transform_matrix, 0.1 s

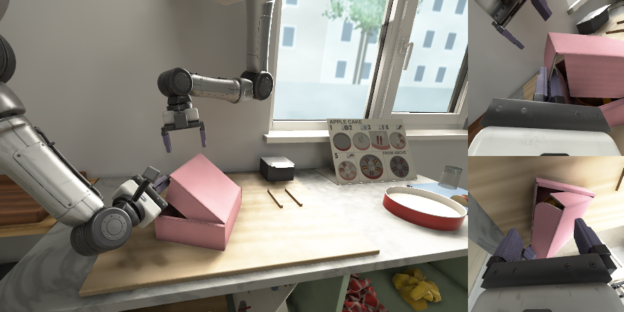R 92 0 219, -11 -9 -99, -60 -79 14, 90. L 31 121 150, 42 -90 10, -60 -36 -71, 3. Base. Camera -425 363 378, 64 -71 -29, -74 -68 3
right matrix: 0.793 -0.599 -0.113 0.092 -0.608 -0.788 -0.091 0.000 -0.034 0.141 -0.989 0.219; gripper: 0.090
left matrix: -0.678 -0.605 0.419 0.031 -0.236 -0.361 -0.902 0.121 0.697 -0.710 0.102 0.150; gripper: 0.003
base: 0.000 0.000 0.000

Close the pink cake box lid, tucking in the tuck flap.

right matrix: 0.638 -0.770 -0.020 0.057 -0.770 -0.637 -0.014 0.013 -0.002 0.025 -1.000 0.230
left matrix: -0.606 -0.670 0.429 0.028 -0.198 -0.396 -0.897 0.118 0.771 -0.628 0.107 0.146
